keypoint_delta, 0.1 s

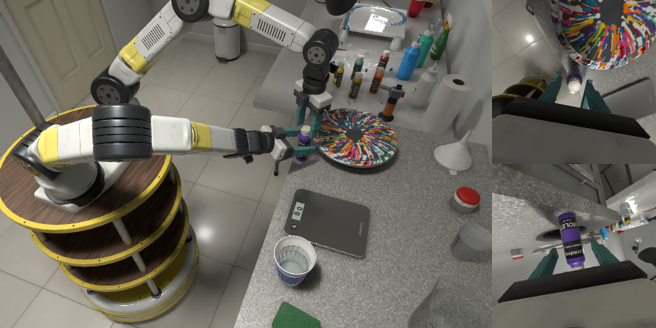R 182 727 747, 82 38 43, -46 0 89, 77. L 186 671 750, 0 100 0, 50 0 -87, 56. Camera 804, 0 75 67, 100 0 0

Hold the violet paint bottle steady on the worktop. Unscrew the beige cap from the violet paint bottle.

R508504504497499507505499493 L501506500497500505501500497
